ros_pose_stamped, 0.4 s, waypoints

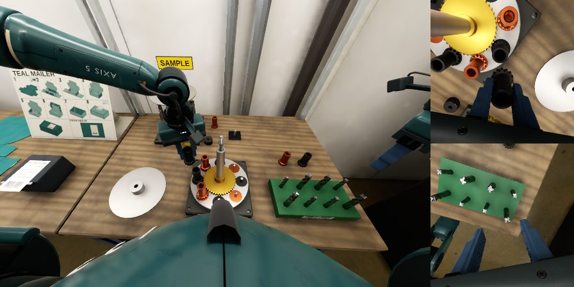R 321 -368 233, 0 0 -100, 51 -86 0, 50. L 388 98 150, 1 -1 -100, -39 92 -1, 26. Base. Camera 110 3 487, 69 3 -72, 4 -100 0
right_pose: {position: {x: 0.3211, y: -0.3683, z: 0.2333}, orientation: {x: 0.965, y: 0.263, z: 0.000, w: 0.001}}
right_gripper: {position: 0.0504}
left_pose: {position: {x: 0.3883, y: 0.0984, z: 0.1496}, orientation: {x: -0.197, y: 0.980, z: -0.004, w: 0.002}}
left_gripper: {position: 0.0258}
base: {forward: 0.0000, left: 0.0000, turn_left: 0.000}

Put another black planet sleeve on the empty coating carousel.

right_pose: {position: {x: 0.3210, y: -0.3683, z: 0.2333}, orientation: {x: 0.965, y: 0.263, z: 0.000, w: 0.001}}
left_pose: {position: {x: 0.2965, y: 0.0294, z: 0.2121}, orientation: {x: -0.197, y: 0.980, z: -0.004, w: 0.000}}
left_gripper: {position: 0.0002}
